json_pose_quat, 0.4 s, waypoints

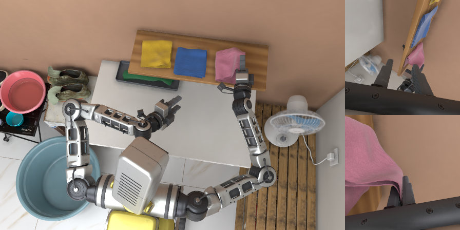R 652 -327 1203, 100 8 1, -3 21 98, 3. L 432 -92 1165, 76 -49 -42, 47 -3 88, 39. Base. Camera -19 -168 2320, 32 7 -94, 16 -99 -2
{"right": {"position": [0.652, -0.327, 1.203], "rotation": [0.536, 0.419, 0.565, 0.467], "gripper": 0.003}, "left": {"position": [0.432, -0.092, 1.165], "rotation": [0.500, 0.688, 0.485, 0.202], "gripper": 0.039}, "base": [0.000, 0.000, 0.000]}

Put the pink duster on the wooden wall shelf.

{"right": {"position": [0.663, -0.331, 1.201], "rotation": [0.531, 0.451, 0.561, 0.447], "gripper": 0.004}}
